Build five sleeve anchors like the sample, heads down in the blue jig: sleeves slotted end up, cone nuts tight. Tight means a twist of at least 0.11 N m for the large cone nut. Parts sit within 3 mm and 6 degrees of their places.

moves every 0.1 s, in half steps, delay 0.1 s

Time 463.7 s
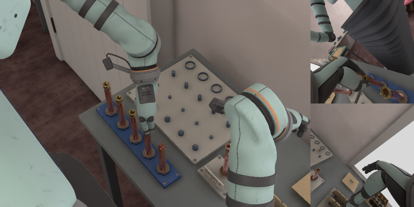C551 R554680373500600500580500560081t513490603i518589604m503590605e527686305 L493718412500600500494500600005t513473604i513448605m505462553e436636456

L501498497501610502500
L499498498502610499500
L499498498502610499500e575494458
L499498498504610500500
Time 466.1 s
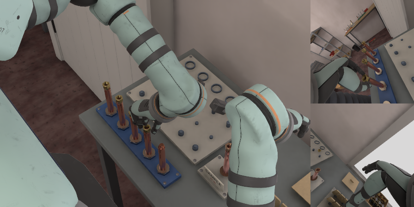C551 R554680372500600500580500560081t513490603i518589604m503590605e527686305 L493719412500600500593500463013t513478604i513442605m505463554e466637439

L497496499498400501500m500500505
L498496501497398499500m500501503
L498498501499398498500m500501503
L497498499500400500500m500500502
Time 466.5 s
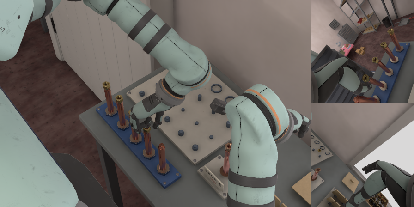C551 R554680372500600500580500560081t513490603i518589604m503590605e527686305 L493719412500600500592500538015t513480604i513441605m505463560e460638444

L496498500500400500500e437498535
L497498499499400498500
L497496499499400498500
L496498497499400498500e427490529
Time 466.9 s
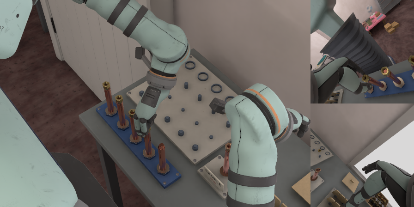C551 R554680373500600500580500560081t513490603i518589604m503590605e527686305 L493719412500600501539499592015t513480604i513441605m505464562e446638452

L496498497499400498500
L498498497499400498500
L498498497502402499500e468456513
L498496497501426497500
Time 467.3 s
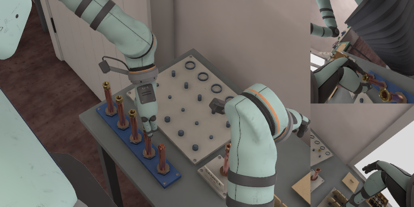C551 R554680373500600500580500560081t513490603i518589604m503590605e527686305 L493719413499600500464499593015t513480604i513441605m505464562e432634458

L498494497499450498500
L498496492497460499500e503482501
L497496490497462499500
L497498495500460500500
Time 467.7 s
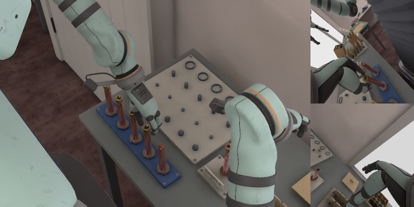C551 R554680373500600500580500560081t513490603i518589604m503590605e527686305 L493719412500600500426500568015t513480604i513441605m505464562e432625458

L497498499500440500500
L497498499500414500500
L499496503502400499500
L503496501503396498500
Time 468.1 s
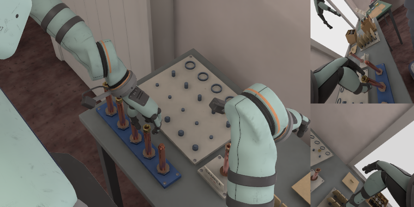C551 R554680373500600500580500560081t513490603i518589604m503590605e527686305 L492719412499600499404499528015t513480604i513441605m505464562e416644457

L503496496503396498500e501598456
L503498496502396499500
L501498497502396499500
L498498497502400499500
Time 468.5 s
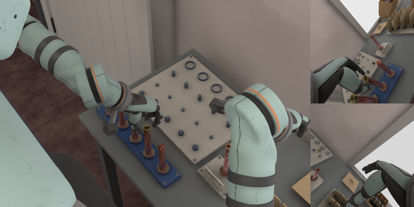C551 R554680373500600500580500560081t513490603i518589604m503590605e527686305 L493718412500600499412499452015t513480604i513441605m505464562e414665448

L497498495503416501500e527598405
L499498494503436501500
L499498494501458502500
L499500494501478502500
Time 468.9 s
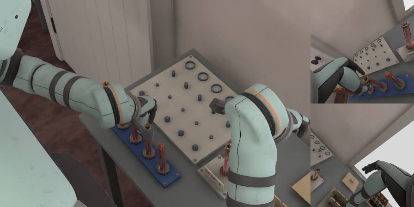C551 R554680373500600500580500560081t513490603i518589604m503590605e527686305 L493718413501600500458500409015t513480604i513441605m505464562e419686429

L500500496501492502500e502518471
Le501510486
L499498498502500499500
hold
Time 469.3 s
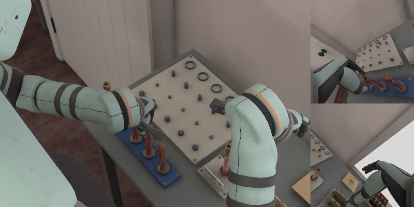C551 R554680372500600500580500560081t513490603i518589604m503590605e527686305 L493719412500600500468500405015t513480604i513441605m505464562e419691421

L498496497500500500500
hold
hold
L499498498500502500500t500499500i500502500
